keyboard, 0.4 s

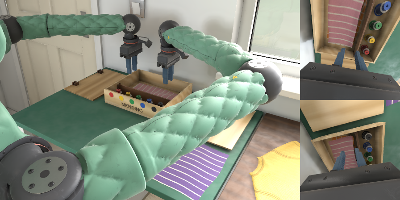R 79 539 1124, 0 100 -1, -54 0 -84, 31. L -82 540 1231, 0 100 0, -54 0 -84, 31. Base. Camera 671, 0 50 87, 100 0 0

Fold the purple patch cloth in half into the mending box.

R> d3 f1 s9 L> d3 f1 s10
